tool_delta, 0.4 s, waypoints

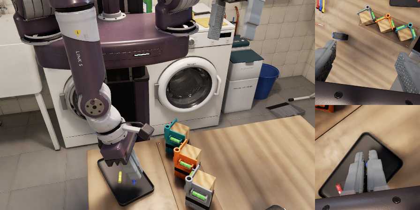R -56 522 439, 33 94 -7, -18 -1 -98, 8. L 154 207 547, -16 88 -44, -45 33 83, 94. Camera 1434, 0 58 81, 100 0 0

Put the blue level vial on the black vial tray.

R496500513500500500492 L500500500500500500500
